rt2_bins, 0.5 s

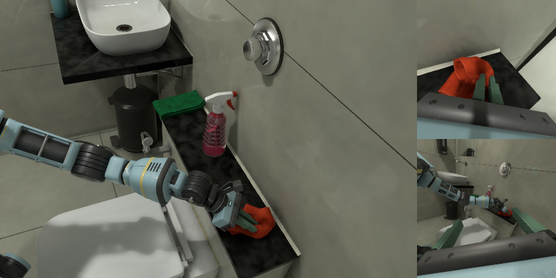R 501 -103 939, 8 99 -7, 91 -4 40, 110. L 834 443 687, 83 12 -55, 13 -99 -1, 8. Camera 850 -85 1506, -23 68 -69, 93 37 7

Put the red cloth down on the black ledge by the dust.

0 128 128 128 128 128 128 0 128 130 133 127 126 129 112
